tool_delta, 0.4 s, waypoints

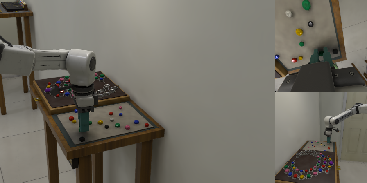R -158 573 1011, 0 100 0, 33 0 -94, 17. Base. Camera 600, 1 40 92, 100 -4 0

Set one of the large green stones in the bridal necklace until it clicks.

R512446470500500500483 B500500500
